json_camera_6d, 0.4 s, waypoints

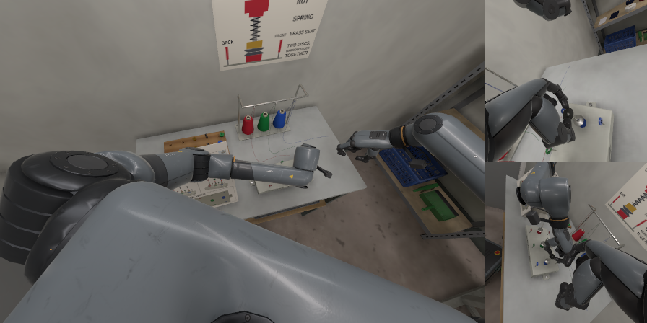R 391 -19 598, 0 48 88, -86 -45 24, 19, tips 17 22 107, 26 71 109, 6 44 75, -13 40 66. L 272 5 729, 1 47 88, -51 76 -40, 10, tips 17 -27 108, 25 -62 110, 6 -45 64, -13 -42 57. Base. Head 22 62. Camera 741, 0 -47 -88
{"right": {"position": [0.391, -0.019, 0.598], "rotation": [-0.508, 0.758, -0.408, -0.861, -0.446, 0.243], "gripper": 0.019, "thumb": [0.017, 0.022, 0.107], "index": [0.026, 0.071, 0.109], "middle": [0.006, 0.044, 0.075], "ring": [-0.013, 0.040, 0.066]}, "left": {"position": [0.272, 0.005, 0.729], "rotation": [0.857, 0.451, -0.249, -0.515, 0.759, -0.398], "gripper": 0.010, "thumb": [0.017, -0.027, 0.108], "index": [0.025, -0.062, 0.110], "middle": [0.006, -0.045, 0.064], "ring": [-0.013, -0.042, 0.057]}, "base": [0.000, 0.000, 0.000], "head": [0.380, 1.083]}

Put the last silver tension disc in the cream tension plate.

{"right": {"position": [0.390, -0.019, 0.598], "rotation": [-0.508, 0.758, -0.408, -0.861, -0.446, 0.244], "gripper": 0.019, "thumb": [0.017, 0.021, 0.107], "index": [0.026, 0.071, 0.109], "middle": [0.006, 0.044, 0.074], "ring": [-0.013, 0.040, 0.066]}, "left": {"position": [0.272, 0.020, 0.758], "rotation": [0.857, 0.451, -0.248, -0.514, 0.759, -0.399], "gripper": 0.000, "thumb": [0.018, -0.032, 0.106], "index": [0.025, -0.057, 0.107], "middle": [0.006, -0.044, 0.064], "ring": [-0.013, -0.042, 0.057]}, "base": [0.000, 0.000, 0.000], "head": [0.379, 1.082]}
